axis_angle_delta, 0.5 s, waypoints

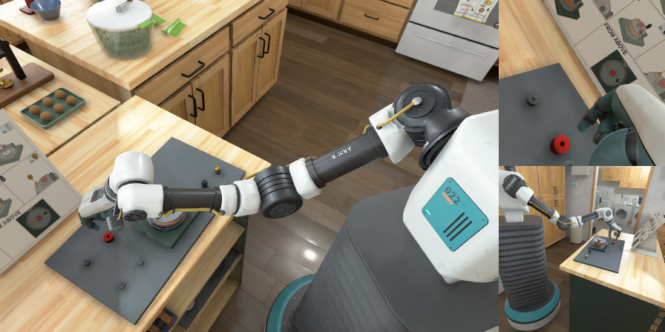R 673 -317 68, 0 2 -100, 95 -31 -1, 23, tips 15 20 124, 15 73 125, 6 44 74, -9 40 66, -21 39 60. Camera 505 149 798, -24 -59 -77, -95 31 6

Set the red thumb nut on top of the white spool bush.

position: 0.8 0.1 -0.5; rotation: -0.60 0.08 -0.80 2.4; gripper: 2.4; thumb: 0.0 -0.1 0.0; index: 0.0 0.1 0.0; middle: 0.0 0.0 0.0; ring: 0.0 0.0 0.0; little: 0.0 0.0 0.0
